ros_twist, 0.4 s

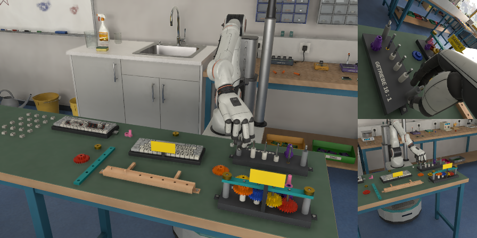R 477 124 926, 4 3 -100, 76 64 5, 24, tips 21 44 177, 34 89 178, 9 88 178, -14 58 88, -31 56 80. Base. Camera 1560 249 1513, -86 -30 -41, -32 95 0

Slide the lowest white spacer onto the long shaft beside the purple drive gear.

twist: {linear: {x: -0.003, y: 0.000, z: 0.116}, angular: {x: 0.00, y: 0.00, z: 0.00}}
gripper: {position: 0.024}
thumb: {thumb_x: 0.000, thumb_y: 0.000, thumb_z: 0.000}
index: {index_x: 0.000, index_y: 0.000, index_z: 0.000}
middle: {middle_x: 0.000, middle_y: 0.000, middle_z: 0.000}
ring: {ring_x: 0.000, ring_y: 0.000, ring_z: 0.006}
little: {little_x: -0.001, little_y: -0.001, little_z: 0.011}
cmd_vel: {linear: {x: 0.000, y: 0.000}, angular: {z: 0.000}}
